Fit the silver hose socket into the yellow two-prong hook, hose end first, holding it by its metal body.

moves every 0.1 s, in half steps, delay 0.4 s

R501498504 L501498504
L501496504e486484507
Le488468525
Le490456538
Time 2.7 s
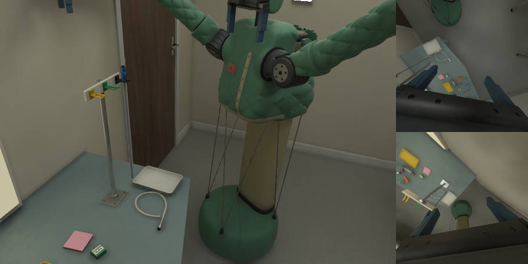C530 R382548544500600500445500583110e432515660 L534548466500600500555500417110e659514469

Le488454542
Le486454544
Le483454546
L501498502500500500460e483458541
L504516499499506503460e493496500
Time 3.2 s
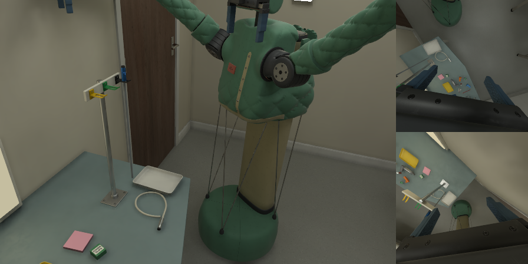C530 R382548544500600500445500583110e432515660 L534548466500600500555500417110e660509474

L508538497497514507460e507546447
L512566489498522511460e520576423
L516586484497528514464e525584427
L516596484497532514500
L514600488497536514500
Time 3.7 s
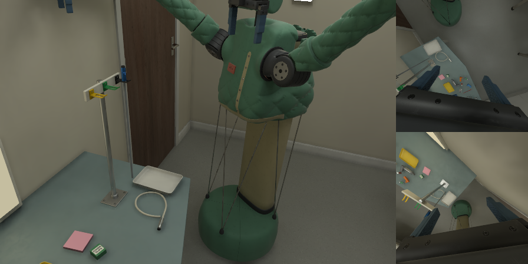C530 R382548545500600500445500583110e432515659 L534550466499600500553501415089e660501484

L510598490496536512500
L508598490496534512500
L505600487495534511500
L504604485497536509500
L504604485497536509500
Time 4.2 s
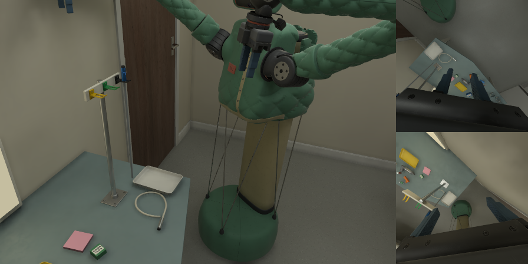C530 R382548544500600500445500583110e432515660 L538575461486599500526504404042e671526465

L501604484497536509500e504622456
L499602484496536508500e498610465
L495604486495538506500e495598472
L491602487495536506500e491572480
L488600486495534506500e486558483
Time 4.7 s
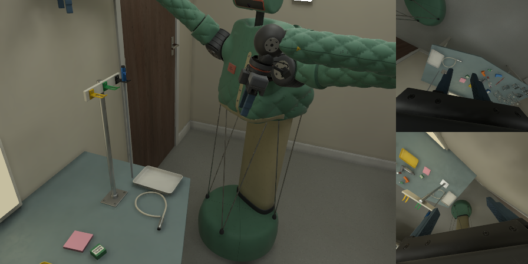C530 R382548544500600500445500583110e432515660 L538604456477597504493502400042e676560450

L481602484495536506500e476582476
L474598484496536505500
L469598483498536504500e449672465
L465586485497532502500e446672472
L456582489495532503500e432674479
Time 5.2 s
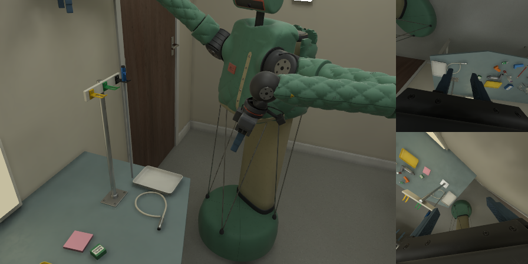C530 R382548544500600500445500583110e432515660 L535630452473596508462497407042e676582444

L445576492495534503500e416672485
L435576491496536501500e404658489
R500498507 L428572494496536501500e395638493
L417568497496538501500
L414562499496536501500
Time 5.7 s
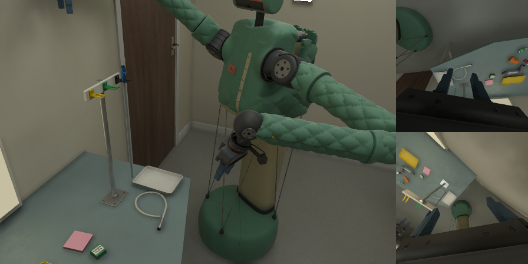C530 R382548544500600500445500583110e432515660 L524658446474595515432493427042e666615438

L413556502497536499500
L411554506496536498500
L411552513496536498500
L412554520498536497500
L421560526498536497500
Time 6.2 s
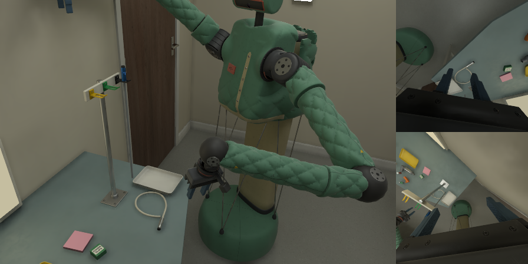C530 R382548544500600500445500583110e432515660 L503677445480596521411491454042e641649436

L432568532497536495500
L447574537498536494500
L461580539500536493500
L479574536499530496500
L490560531499524496500
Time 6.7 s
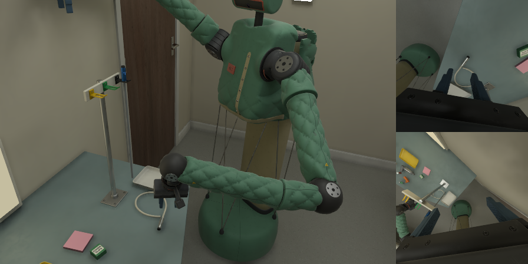C530 R382548544500600500445500583110e432514660 L480694449491596525401494488042e611664438

L496536519501514497500
L498514511499506498500
hold
hold
hold
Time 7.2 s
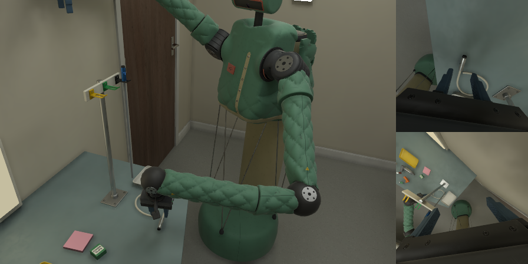C530 R382548544500600500445500583110e432514660 L472713458504596526401500515042e597672443

hold
hold
L502492503
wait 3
L502518506
L502540510
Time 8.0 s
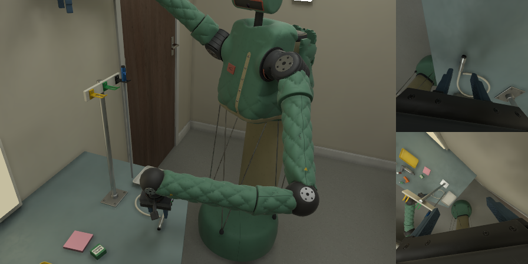C530 R382548544500600500445500583110e432514660 L472714458505597525401500517042e596672443

L504554512501498502500
L502554510
L501544509
L502530506
L502514503
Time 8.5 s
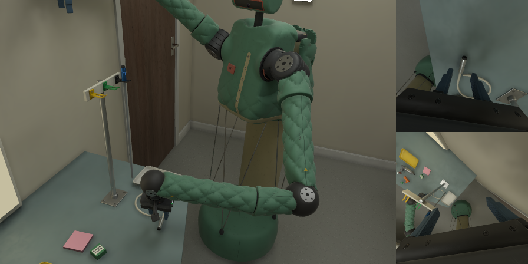C530 R382548544500600500445500583110e432514660 L473717459505597525401500517042e597674444

L501502502
hold
hold
L499496503500500500460
L499496503500500500460
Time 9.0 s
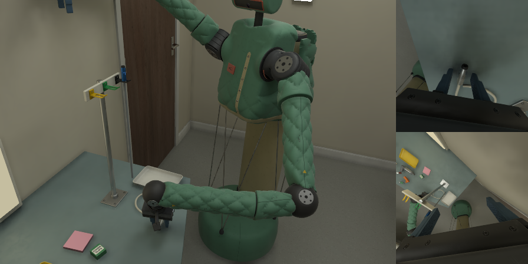C530 R382548544500600500445500583110e432514660 L473729461504596526401500516042e598678447

L501496502500500500460
L501496502498500501471
hold
hold
L501492502
L501472502
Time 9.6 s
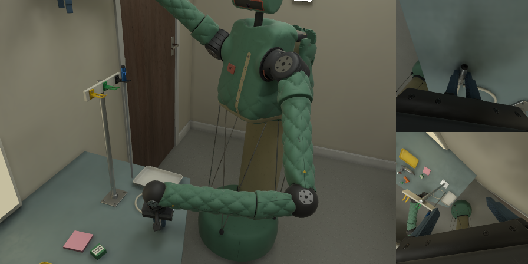C530 R382548544500600500445500583110e432514660 L473729461504596526401500516016e598678447

L498448501498502501500
L496420501492508510500
L494404502485516517500
L491394501482520523500
L487394502482522523500
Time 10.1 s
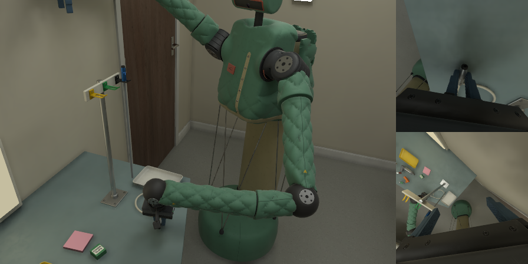C530 R382548544500600500445500583110e432514660 L473727461503597526401499516016e598677446

L482394503481522525500
L479400505481522525500
L479400508481522525500
L477404509480520524500
L477406509480520524500
